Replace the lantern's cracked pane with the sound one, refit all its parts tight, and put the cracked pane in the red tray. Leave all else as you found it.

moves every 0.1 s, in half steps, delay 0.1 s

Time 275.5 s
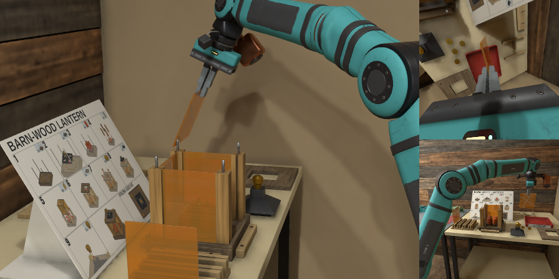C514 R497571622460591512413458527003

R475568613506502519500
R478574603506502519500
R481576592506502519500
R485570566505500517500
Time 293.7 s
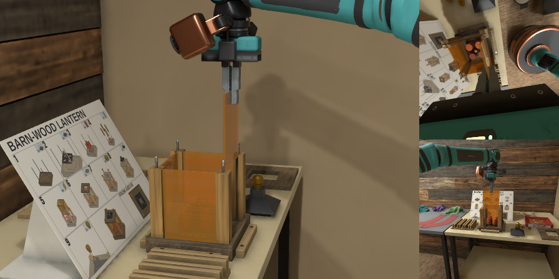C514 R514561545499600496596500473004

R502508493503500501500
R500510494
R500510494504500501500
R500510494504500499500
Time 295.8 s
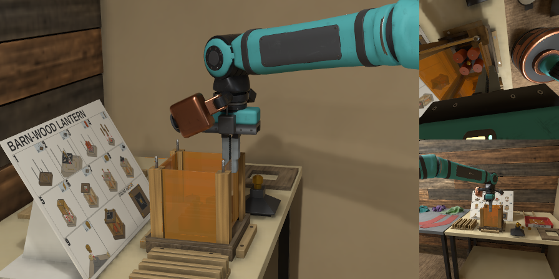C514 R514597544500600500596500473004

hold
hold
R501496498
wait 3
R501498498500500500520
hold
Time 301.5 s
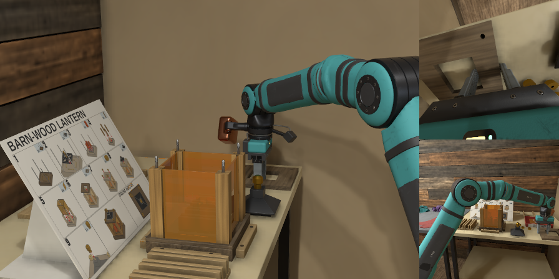C514 R536634636500600500474500403046

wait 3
R499474498
R499450496
R493426483
R486416464
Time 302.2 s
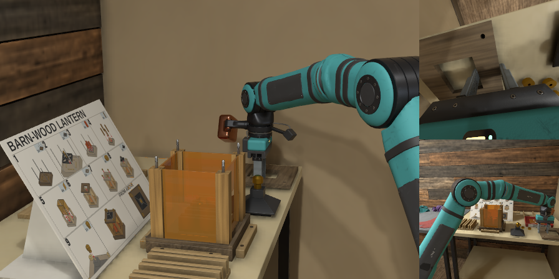C514 R536632636500600500474500404045

R475412440
R466408422
R460408407
R456412402
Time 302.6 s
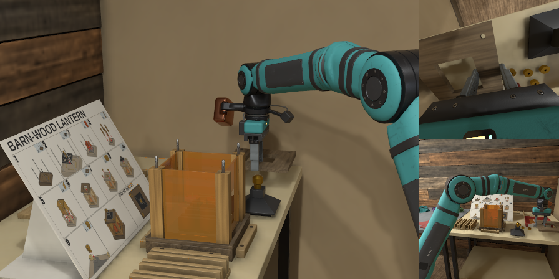C514 R533618628500600500474500403045

R455416398
R455420396
R455420396
R454422394
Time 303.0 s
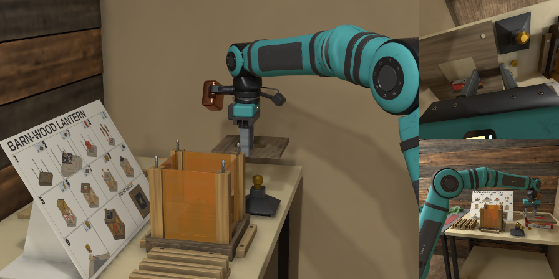C514 R525605612500600500474500403045

R454424392
R454426392
R451430391
R451432391
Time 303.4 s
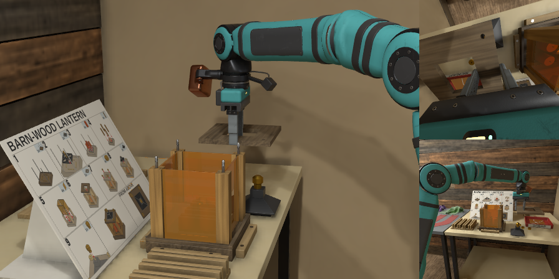C514 R517591593500600500474500403045

R450434387
R450436387
R450442385500502500500
R450448385
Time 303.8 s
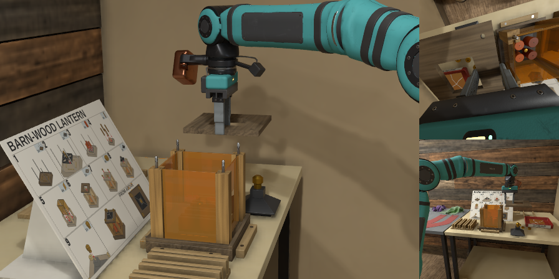C514 R508581575500600500474500404045

R451464389
R456478396
R468502422
R480516450
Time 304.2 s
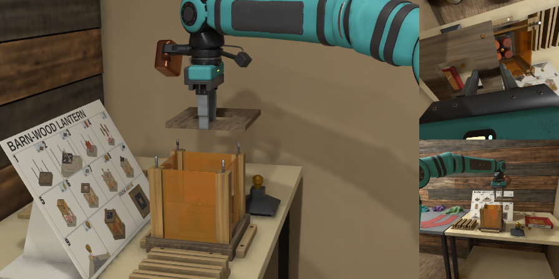C514 R500576557500600500473500404045

R491518475
hold
hold
hold
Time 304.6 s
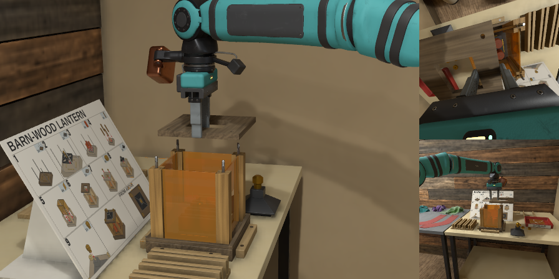C514 R498579552500600500473500404045

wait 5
R495500474
R488504451
R482506428502498499500
R480506420
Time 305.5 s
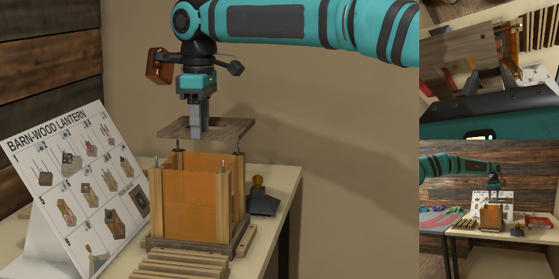C514 R497579548500600500473500404045

R480506420
R482508426
R487510445
R493514467
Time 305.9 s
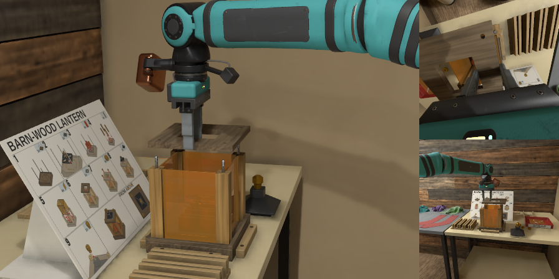C514 R494581537501600501474501404045

R496516486
R498516494
R501512498
R501508498
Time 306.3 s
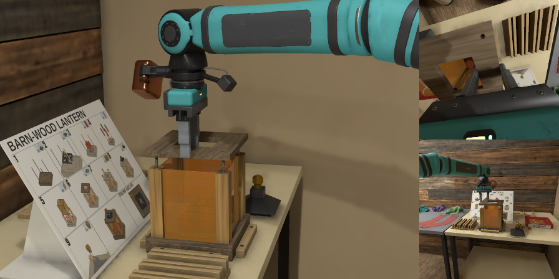C514 R493584533500600500474500404045

R502504499
hold
hold
hold
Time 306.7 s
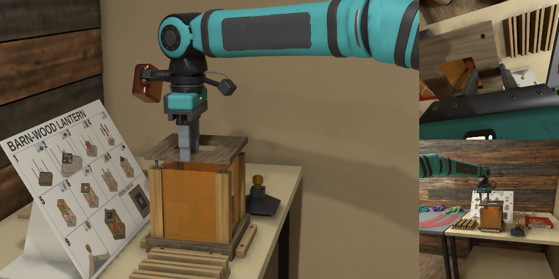C514 R493585533500600500474500404045

R501502498
R501508498
R501514498501498502500
R501514498
R503510497
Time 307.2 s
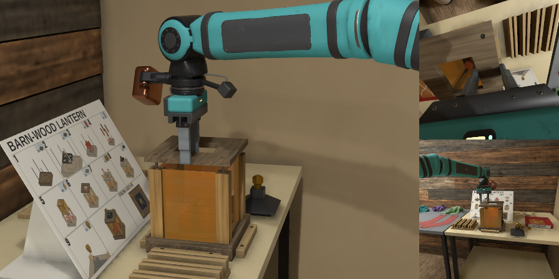C514 R493587533500600500474500403045

R501504498500500500500
hold
hold
R501496498494500502500
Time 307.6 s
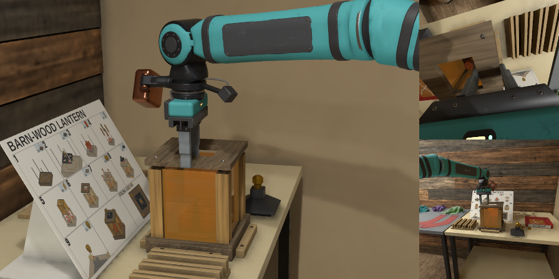C514 R493588533500600502474502403045

R499494498
hold
R501496496
hold
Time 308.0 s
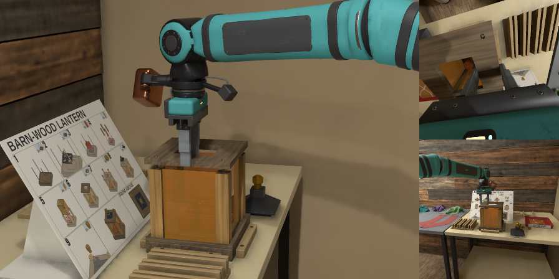C514 R493588533499600500474500403045

R503498495
R503500497
R504500499
R504498499498500501500
R502496501
R500496500
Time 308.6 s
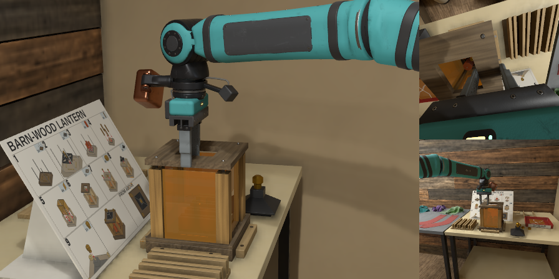C514 R493588533499600499474498403045

hold
R499498498
R499498496
R501500498
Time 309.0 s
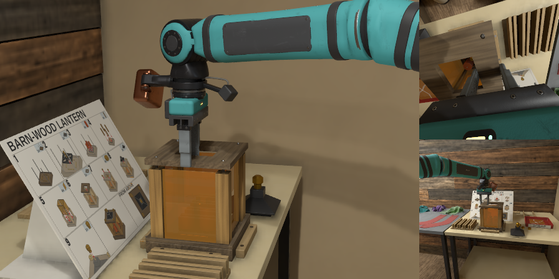C514 R493588533499600499474498403045

hold
hold
hold
hold
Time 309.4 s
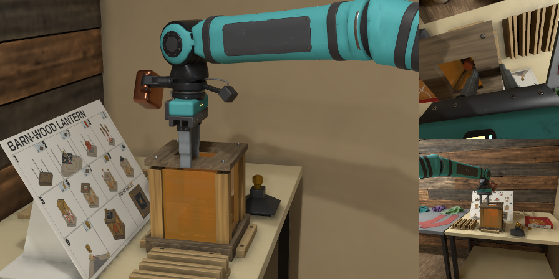C514 R493588533499600499474498403045

R501502498
R501506498502500499500
R501510498
R502508499503500497500
R502506499
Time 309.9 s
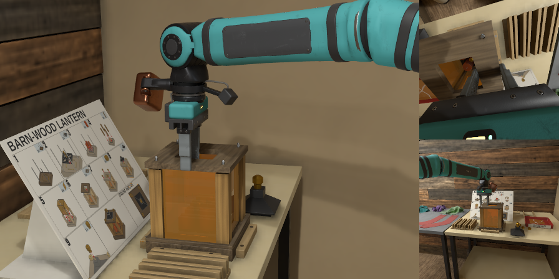C514 R493590533499600499474499403045

hold
hold
hold
R501500498500500500517
hold
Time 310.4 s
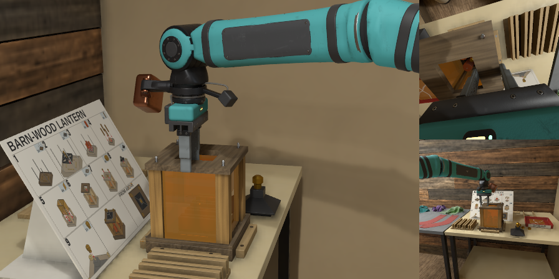C514 R493590533500600500474500403045

hold
hold
R501484498
R501458498
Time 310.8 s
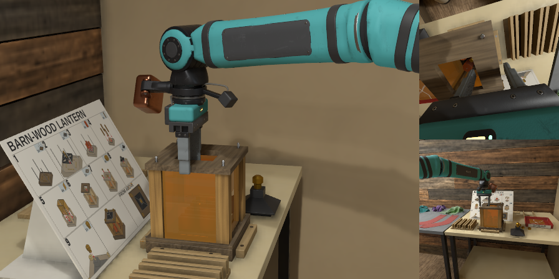C514 R493591533500600500474500403062

R503434503500502500500
R505420511500504500500
R512426536500508500478
R521438569500512500500
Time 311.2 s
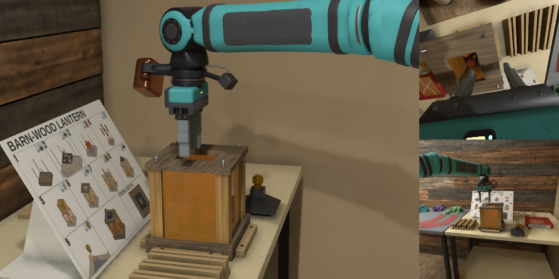C514 R493581534500600500473500404061

R532458603500516500500
R537476625500518500500
R542494634500518500500
R540508637502518499500
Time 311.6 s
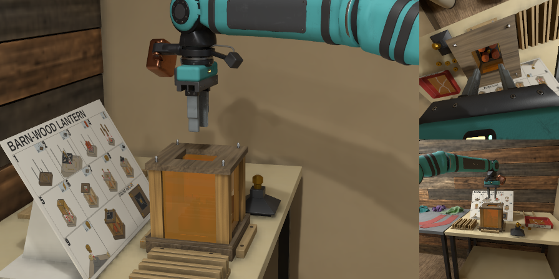C514 R499574554500600499463499407040

R541520634502518499500
R540528633502520499500
R541536631502520499500
R540544630502520499500
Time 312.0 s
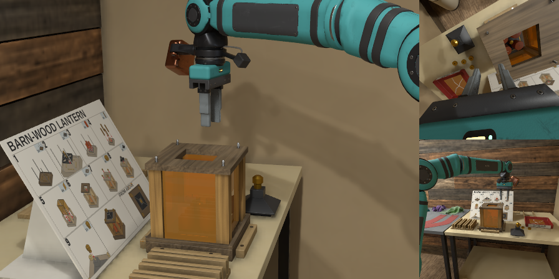C514 R505579577500600499453499412040

R538550625502518499500
R536558623502518499500
R536568616502518499500
R534576613502518499500
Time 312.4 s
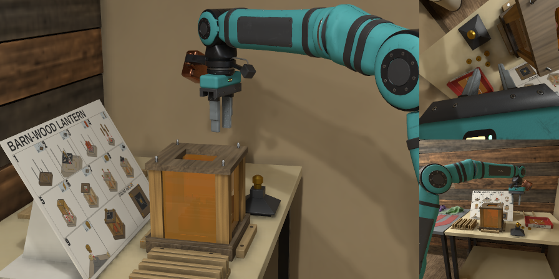C514 R511588598500600500444500417040

R532586604500518500500
R528598593500518500500
R523608578500520500500
R519618556502518499500
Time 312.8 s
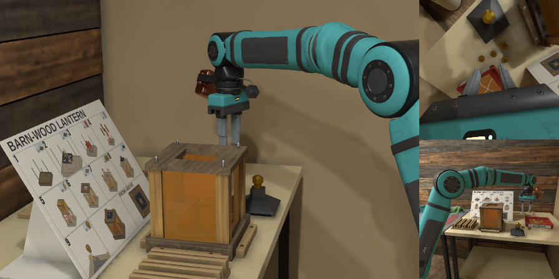C514 R516602613500600499436499423040

R514610538502516499500
R509592519503510500500
R504560507503506500500
R501530499
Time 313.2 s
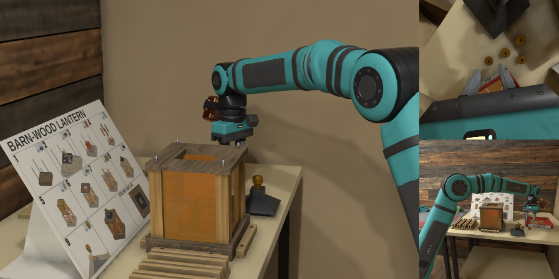C514 R518620619500600499430500429040

R500510497
R500500497500500500500
hold
hold
hold
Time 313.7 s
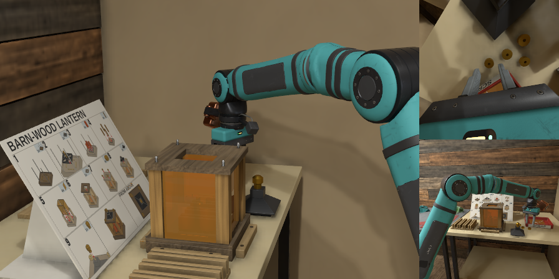C514 R518623619500600500430500429040

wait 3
R500518497500500500497
R500538497
R500550497
R501546499
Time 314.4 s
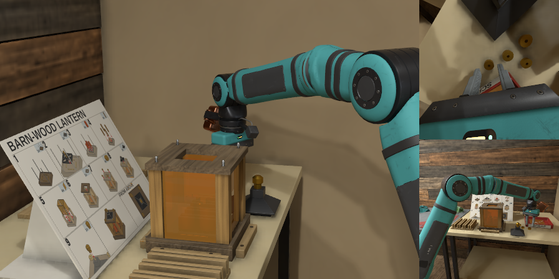C514 R518628619500600500430500429037

R501536499
R501528499
R500518497
hold
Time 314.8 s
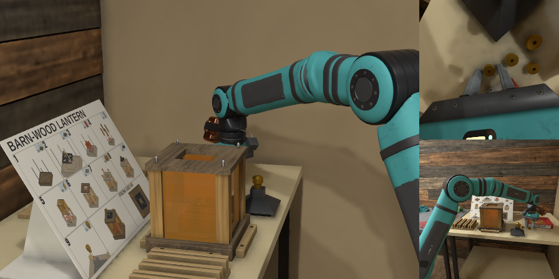C514 R518633620500600500430500429037

hold
hold
R501496499501500501476
hold
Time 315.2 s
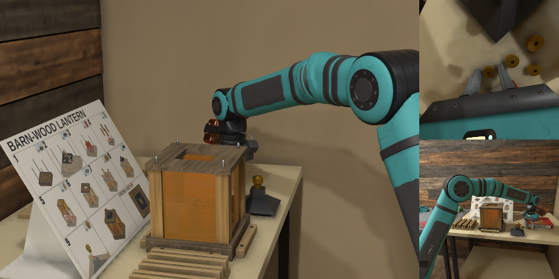C514 R518634619500600500430500429025

hold
R501496499500500500500
hold
hold
R500496497
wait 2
R500470497500496500500
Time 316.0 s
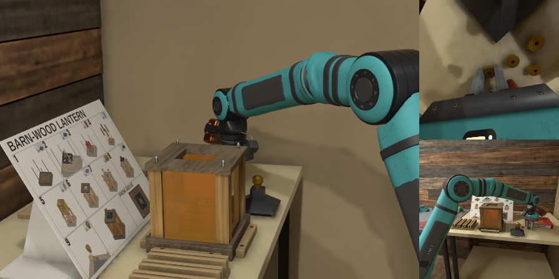C514 R518634619500600500430500429023

R500442497500488500500
R502406490500458500500
R502384482500424500500
R503374466500396500500
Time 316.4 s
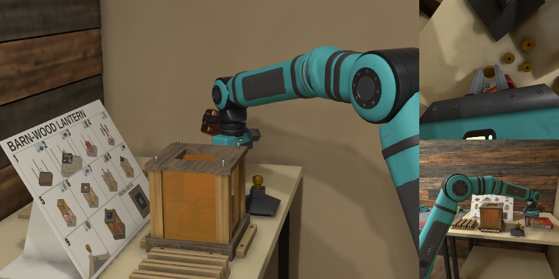C514 R518625619500600500439500421023

R501372451500384500500
R502378431500382500500
R501384417500380500500
R502396404500380500500
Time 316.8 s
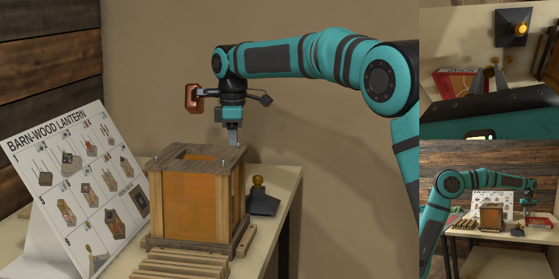C514 R518602609500600501509501400023

R502406394498380500500
R501416386498380499500
R502424381497380501500
R501434375497380500500
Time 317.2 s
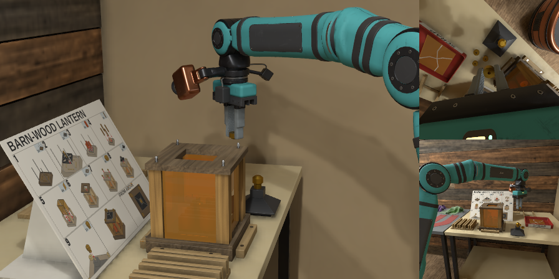C514 R518588591500600501571500429023

R502440371499382501500
R503448371500384500500
R501456376500390500500
R502466394499408498500
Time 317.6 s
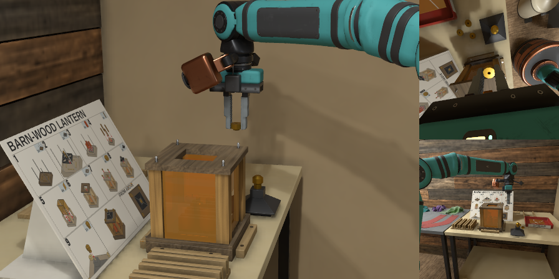C514 R518579571499600501599501489023

R500476420498430498500
R500488452498458500500
hold
hold
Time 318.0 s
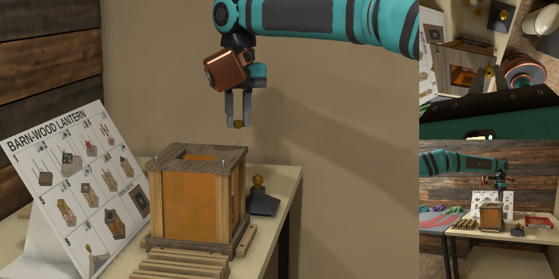C514 R518576561500600500598500520023

hold
R503496496
hold
hold
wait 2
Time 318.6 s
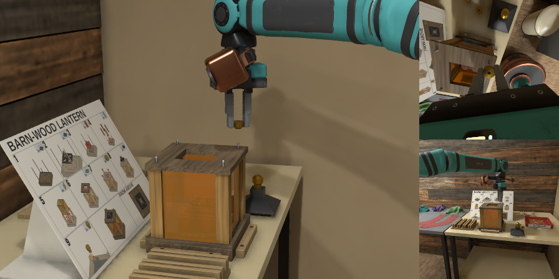C514 R518576560500600500598501521023

R500518498
R503538496500504498500
R503544496500522498500
R503534496502544500500
R503520496502568500500
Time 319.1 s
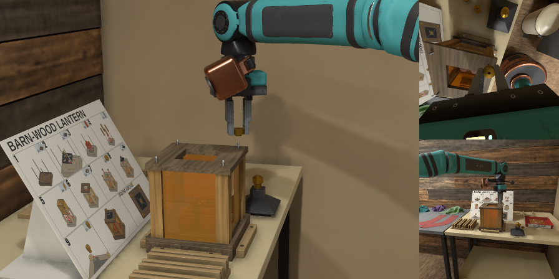C514 R518581560500600500598500518023

R502510498502582500500
R500506498500576500500
R500504498500562502500
R501502498500536502500
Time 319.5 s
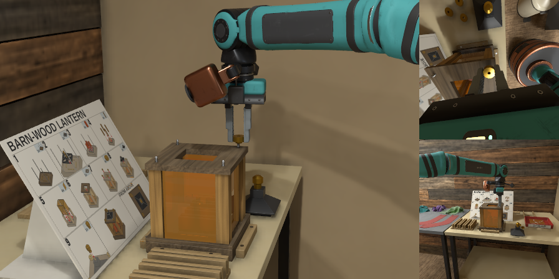C514 R518585560501600500597499476023

R503498497501518502500
hold
R501496497
hold
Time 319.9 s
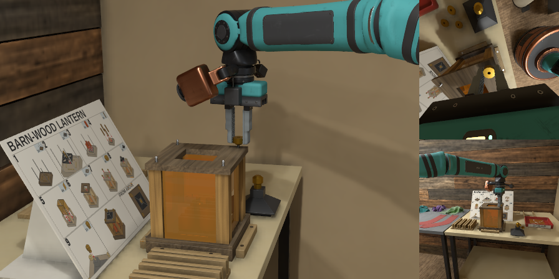C514 R518585560500600500592500461023

hold
R501502497
R501508497499508498500
R501508497499546498500
R501504497499588498500
R501498497500622500500
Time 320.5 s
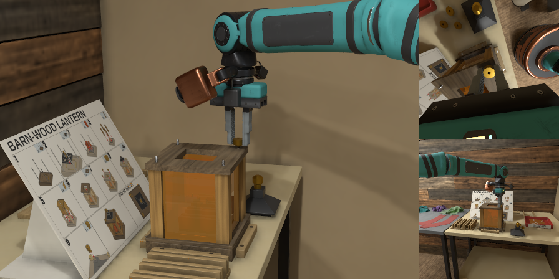C514 R518586560500600500586499450023

R500498497500636500500
R500498497501640501500
R501498498502642501500
R501498498502642501500
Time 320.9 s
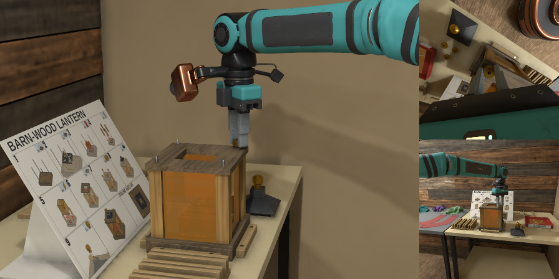C514 R518586560500600500527500404023

R500498498502642500500
R500498498502642500500
R501498498502640500500
R501498497502640499500
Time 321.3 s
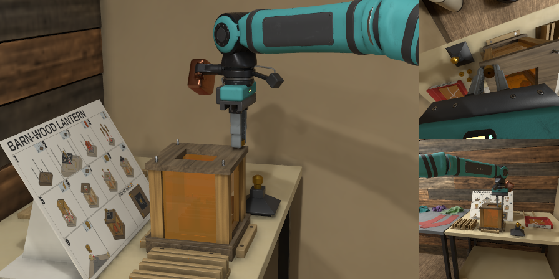C514 R518586560500600500448500415023

R502498499502640499500
R501498498501642498500
R501498498500642500500
R501496498500642500500
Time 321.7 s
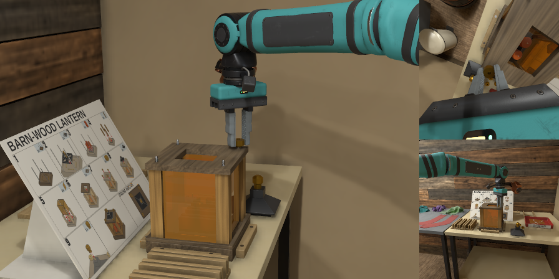C514 R518586560500600500405500469023

R502496498500642500500
R502496500500642498500
R502496499499642498500
R502496499500640500500
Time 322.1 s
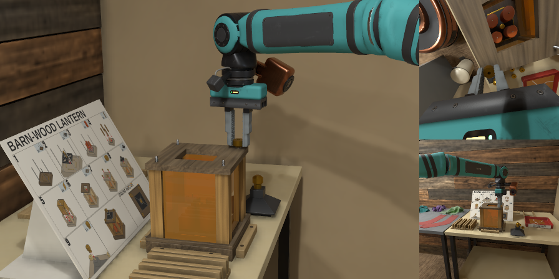C514 R518586560500600500412500548023

R502496499500640500500
R501496498500640500500
R503496499500642500500
R502496499500642500500
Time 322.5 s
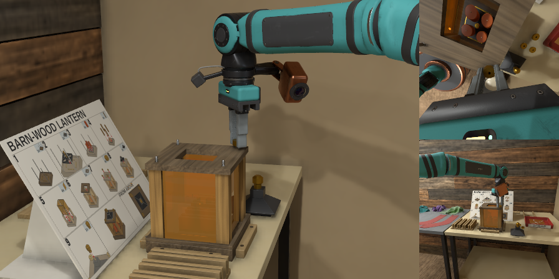C514 R518587560500600500484500599023

R502496498500634500500
R502496498500596500500
R503496497500552500500
hold
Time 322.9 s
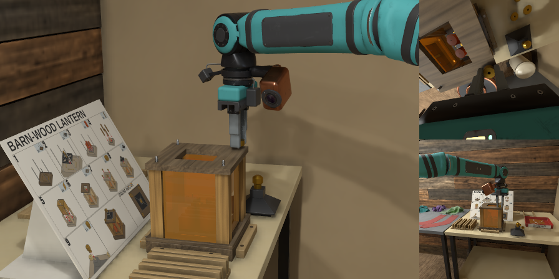C514 R518587560500600500548500588023

hold
hold
hold
R501496497
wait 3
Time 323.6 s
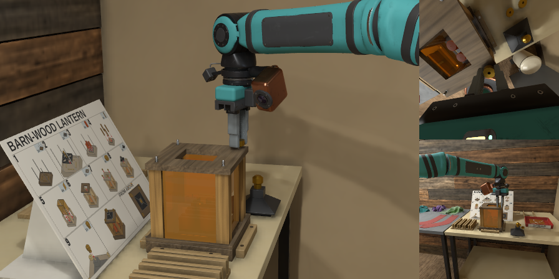C514 R518587560500600500555500584023

R502496496500494500510
R503496498500480500500
R503496498500442500500
R502496499500402500500
R501496497500372500500
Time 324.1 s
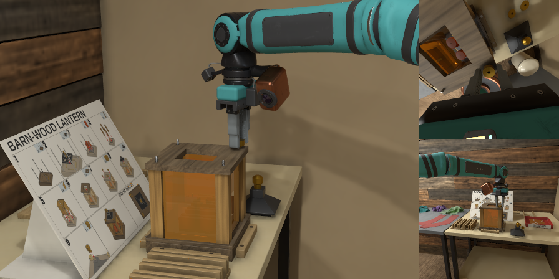C514 R518586560500600500545500589033

R501496497500362500500
R500498496500358500500
R500498498500358500500
R501498498500356500500
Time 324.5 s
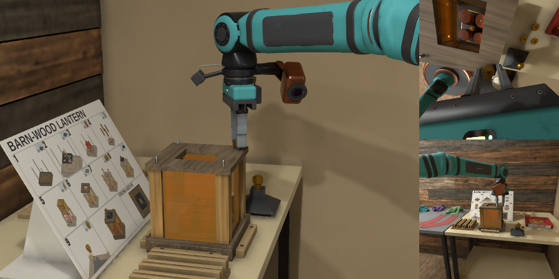C514 R518586560500600499462501593033

R502496496502356501500
R501496496502356501500
R502496496503358500500
R501496497502358499500
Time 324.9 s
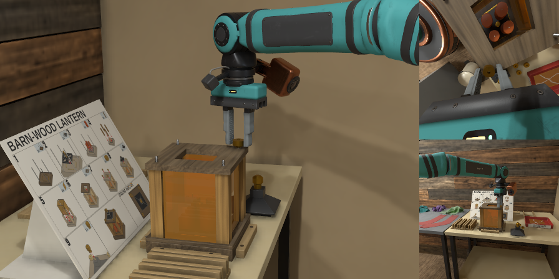C514 R518586560500600499410500544033

R501498498500358500500
R500498498500358500500
R500498498500358502500
R501496498499358502500
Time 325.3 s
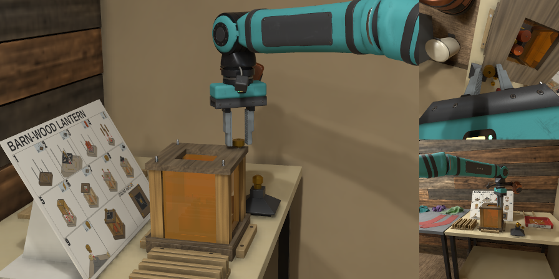C514 R518586560501600500407501464033

R502496497500356500500
R503496497500356500500
R501496497501356502500
R501496497499358503500
